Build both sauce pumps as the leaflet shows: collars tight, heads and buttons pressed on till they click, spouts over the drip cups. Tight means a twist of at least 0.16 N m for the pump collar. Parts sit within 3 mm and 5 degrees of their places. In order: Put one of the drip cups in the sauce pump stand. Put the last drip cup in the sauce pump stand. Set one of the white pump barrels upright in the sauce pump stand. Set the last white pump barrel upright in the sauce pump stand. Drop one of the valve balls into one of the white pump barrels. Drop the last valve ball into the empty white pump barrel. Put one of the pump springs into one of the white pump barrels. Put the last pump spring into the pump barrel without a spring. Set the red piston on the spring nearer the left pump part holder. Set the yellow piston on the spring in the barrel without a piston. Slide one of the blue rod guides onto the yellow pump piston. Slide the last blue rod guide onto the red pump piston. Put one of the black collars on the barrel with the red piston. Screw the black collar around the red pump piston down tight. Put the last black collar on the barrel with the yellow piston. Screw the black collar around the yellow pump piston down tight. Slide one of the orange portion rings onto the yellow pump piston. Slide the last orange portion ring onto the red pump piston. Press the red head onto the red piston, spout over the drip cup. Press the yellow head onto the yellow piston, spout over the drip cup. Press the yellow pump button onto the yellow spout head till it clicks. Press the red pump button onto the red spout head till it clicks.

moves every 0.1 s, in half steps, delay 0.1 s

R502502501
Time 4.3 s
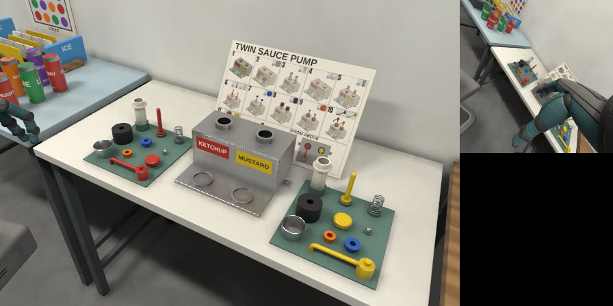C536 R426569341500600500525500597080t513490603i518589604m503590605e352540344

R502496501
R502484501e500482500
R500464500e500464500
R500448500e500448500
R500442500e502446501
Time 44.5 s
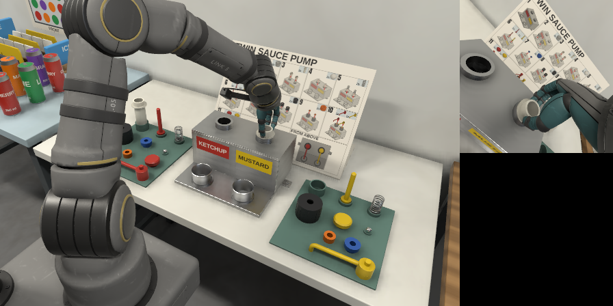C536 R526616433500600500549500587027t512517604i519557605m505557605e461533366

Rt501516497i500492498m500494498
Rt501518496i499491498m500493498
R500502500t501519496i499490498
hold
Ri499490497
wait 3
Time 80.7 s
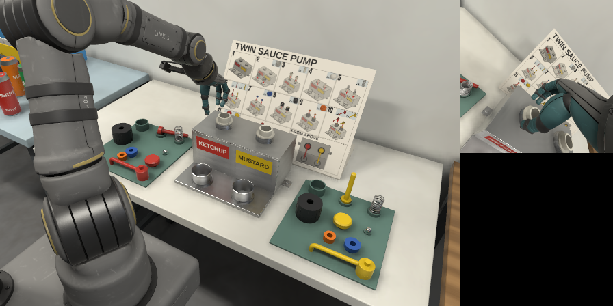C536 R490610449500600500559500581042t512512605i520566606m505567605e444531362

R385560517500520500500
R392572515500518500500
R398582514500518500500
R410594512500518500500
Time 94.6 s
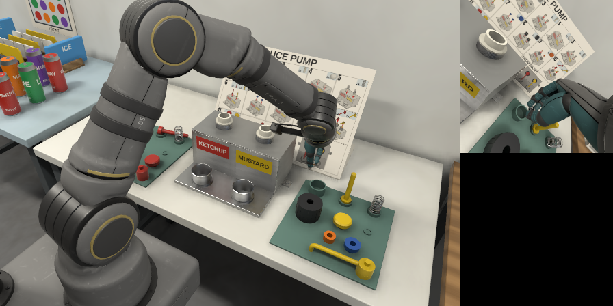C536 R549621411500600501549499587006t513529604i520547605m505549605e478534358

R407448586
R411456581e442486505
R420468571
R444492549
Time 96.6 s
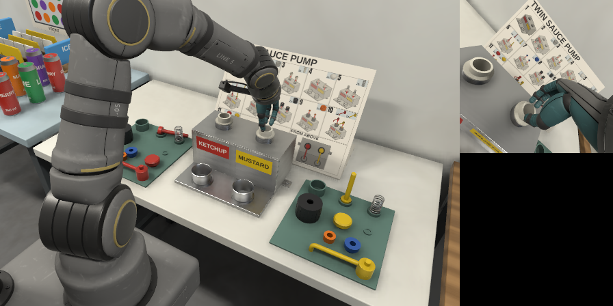C536 R525612433500600500549500587022t512522604i521557606m505557605e464530360

hold
hold
hold
R510494495t500495500i500505500m500505500
R522486487t500494500i500506500m500506500
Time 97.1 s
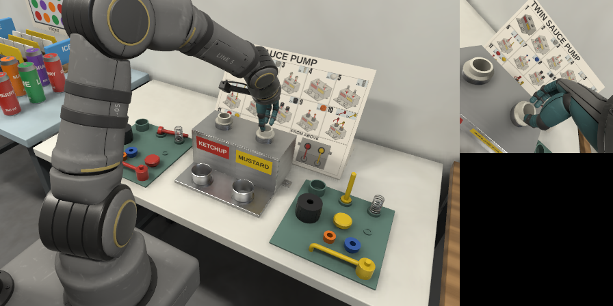C536 R525612433500600500549500587023t512521604i520557606m505557605e464530360

R553492469
R582506455
R605520443
R615528438
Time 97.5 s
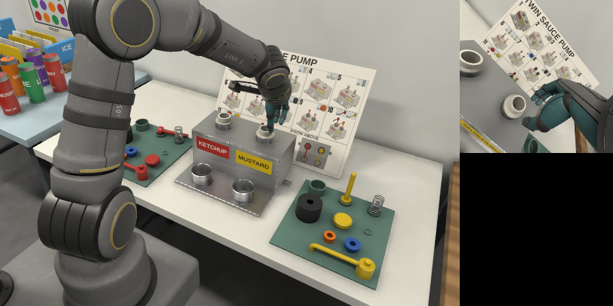C536 R532610428500600500549500587034t512516604i520563606m505563605e467531360

R616532437
R617536435
R617538435
R616540437
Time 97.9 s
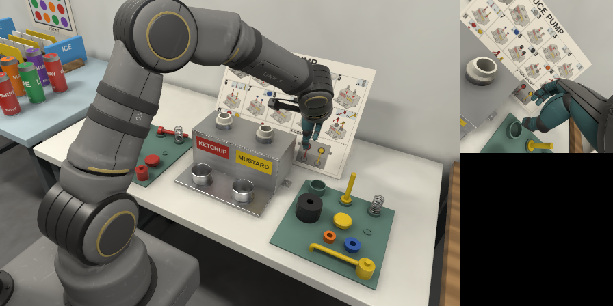C536 R552615418499600500549500587035t512516604i520563606m505563605e479536362

R616540437
R613542437e579568500
R613544437
R608548440
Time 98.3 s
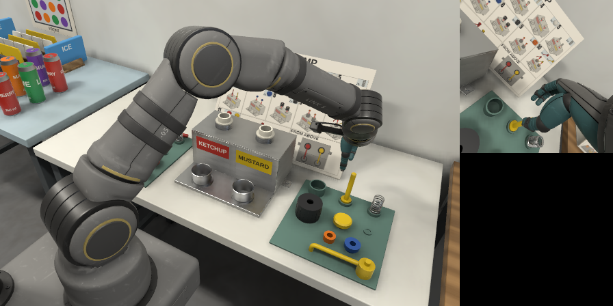C536 R573622407499600500549500587035t512516604i520563606m505563605e493546362

R590546451
R567542463
R538528480
hold
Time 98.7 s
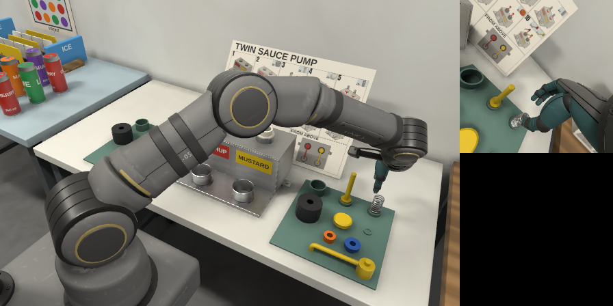C536 R589629398499600500549500587035t512516604i520563606m505563605e506560360

hold
hold
R500522500498500499500
R500544500
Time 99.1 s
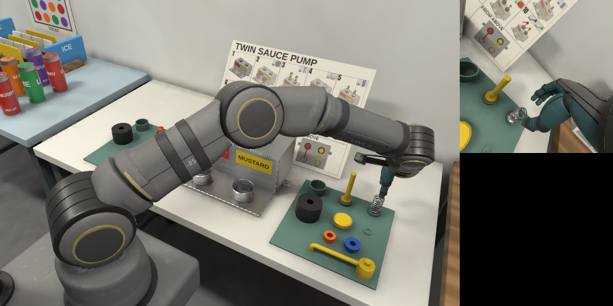C536 R591631397500600500549500587035t512516604i520563606m505563605e507562359

R500562500
R500564500
R500554500
R500542500
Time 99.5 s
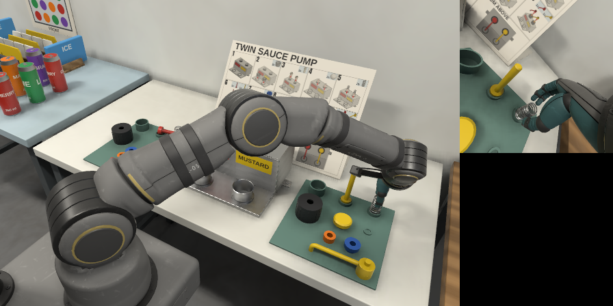C536 R591640397500600500549500587035t512516604i520563606m505563605e509565359

R500524500
hold
hold
hold
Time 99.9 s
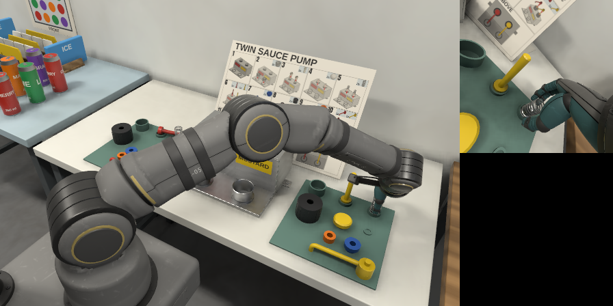C536 R591644397500600500549500587035t512516604i520563606m505563605e510568359

Rt501503500i500496500m500497500
Rt501505500i500494500m500495500
Ri500494500m500495500
Rt500504500i500494500m500495500
Rt500504500i500494500m500495500
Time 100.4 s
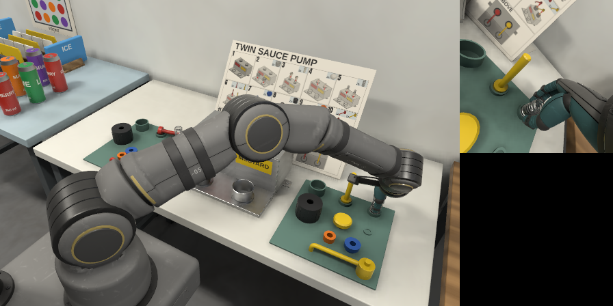C536 R591644397500600500549500587025t513520604i520557606m505559605e510568359

Ri500494500m500495500
Rt500499500i500498499m500495500
Rm500495500
Rt500502500i500497500m500499500
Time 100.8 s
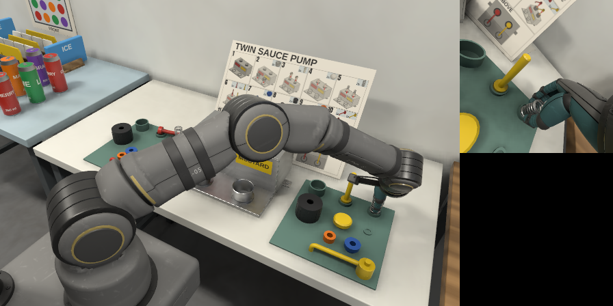C536 R591644397500600500549500587020t513520605i520553606m505553606e510568359

Rt501509498i500494499m500498499
Rt501514496i499492498m500496497
Rt501513497
Ri498492498m500495498
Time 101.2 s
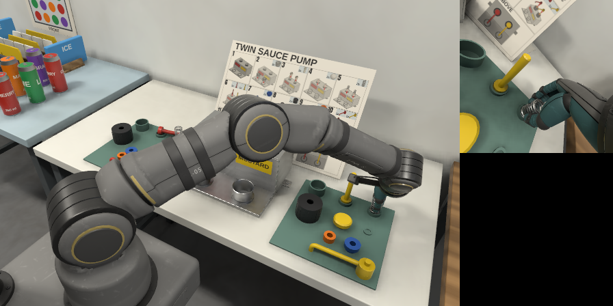C536 R591644397500600500549500587017t512522604i521552606m505552605e510568359

hold
Rt502512497
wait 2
R500480500
R497454500
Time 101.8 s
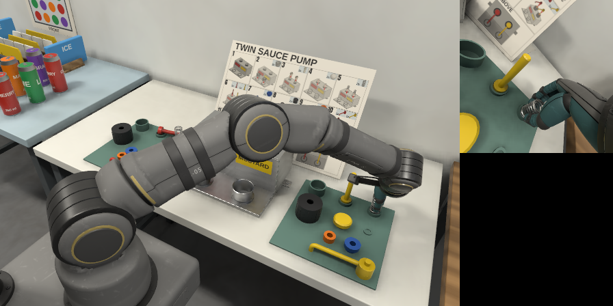C536 R591644397500600500549500587017t512522604i520553606m505552605e510568359

R489416506
R474392515
R456382526
R434388536t502513497i499491497e430412519
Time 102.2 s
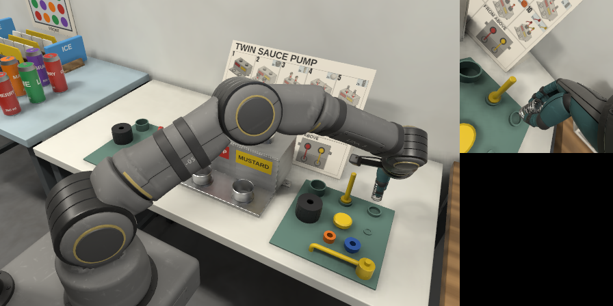C536 R589630398500600500549500587017t513522604i520553606m505552605e507561359

R417404547t502515496i499490497
R403418554t502516496m500494498
R395434560t502517495i498489496
R388446562i497489496
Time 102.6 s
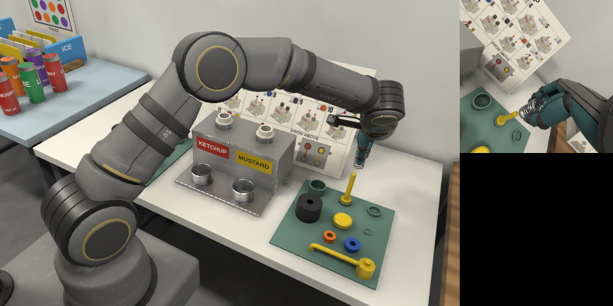C536 R574613406501600500549500587016t513523604i521552606m506552605e494546362

R385458565m499494497
R381468566
R381476566
R379484569
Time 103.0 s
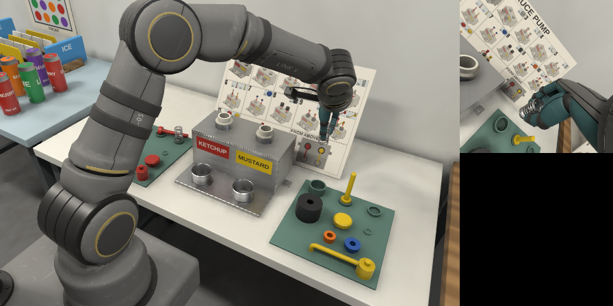C536 R554605417501600500549500587016t512523604i520552606m505551605e479535361

R377494568
R381502566
R399512555
R425518544500500500500
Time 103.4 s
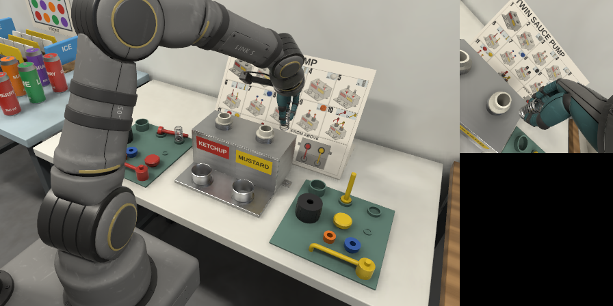C536 R533604428500600500549500587016t512523604i520552606m505551605e467530358

R458518524
hold
R496504502t503512497i498491497m500497499
hold
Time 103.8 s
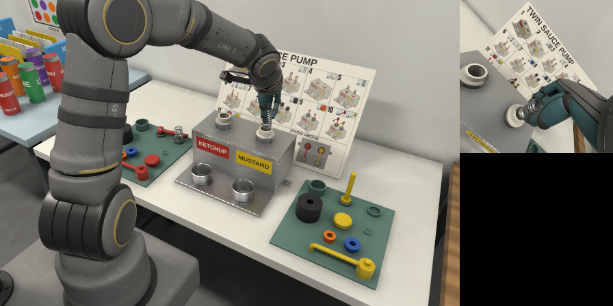C536 R526606433501600500549500587016t512523604i520552606m505551605e464529358

hold
Rt502512497
R500506500
R499510502
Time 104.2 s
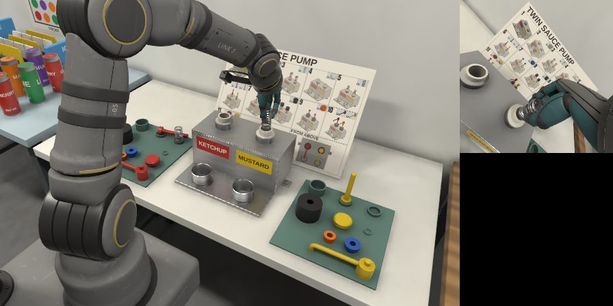C536 R525606433500600500549500587017t513523604i520553606m505551605e463529358

R499514502
R500514500
R500514500
R503514500
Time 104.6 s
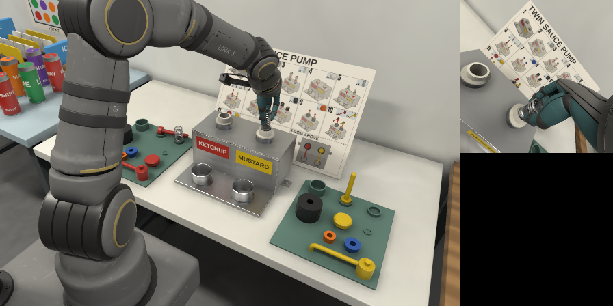C536 R525608433500600500549500587017t513523604i520553606m505551605e464529359

R502516501
R503516500
R500516500
R500514500
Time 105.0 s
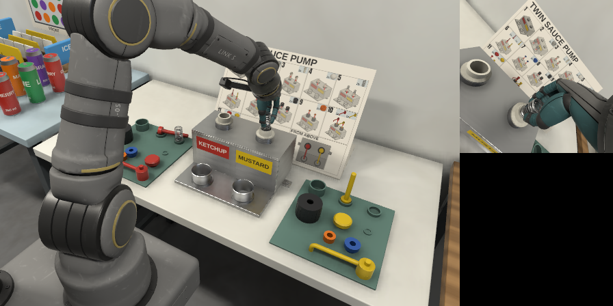C536 R525610433500600500549500587017t513523604i520553606m505551605e464530359

R500510500t500512497
hold
hold
hold
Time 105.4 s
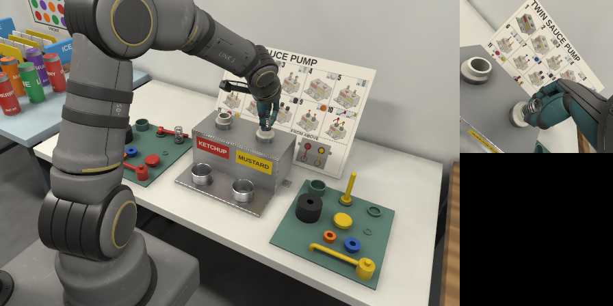C536 R525612433500600500549500587017t512523604i520553606m505552605e465530360

Rt501506499i500495499m500499500
Rt501500500i500501500m500499500
Rt500499500m500501500
Rt500499500i499502500m500502500
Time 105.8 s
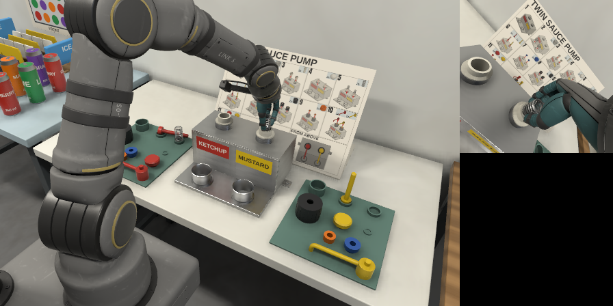C536 R525612433500600500549500587019t512521605i520554606m505552605e465530360

Rt500498500i500502500m500503500
Rt500497500i500503500m500503500
Rt500493500i500509500m500508500
Rt500496500i500507499
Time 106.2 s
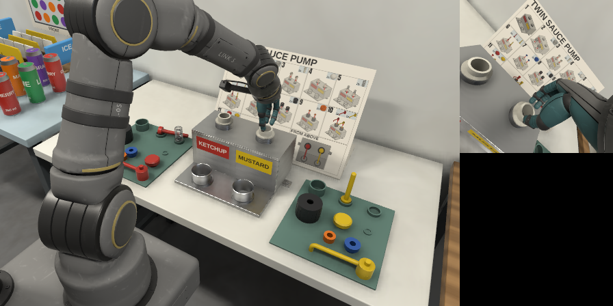C536 R525611433500600500549500587025t512519605i520557606m505556605e465530360

Rm500506500
hold
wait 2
Rt501500500
Rm501500500
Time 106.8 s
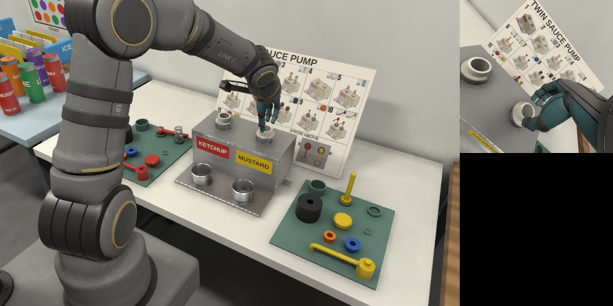C536 R525611433500600500549500587035t513516605i520563605m505563605e465530360

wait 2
R493486505500504500500t500499500i500501500m500501500
R480470511500510500500
R448466532500518500500e450496499
R418476548500524500500e434500512
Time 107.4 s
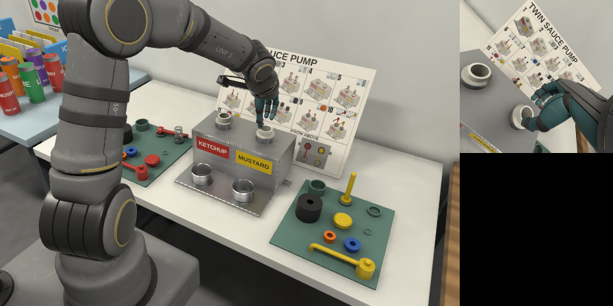C536 R523608434500600500552500585036t513515605i520564605m506564605e463529359

R395494563500528500500e420510525
R387504566500532500500
R384518569500532500500
R383524571500532500500
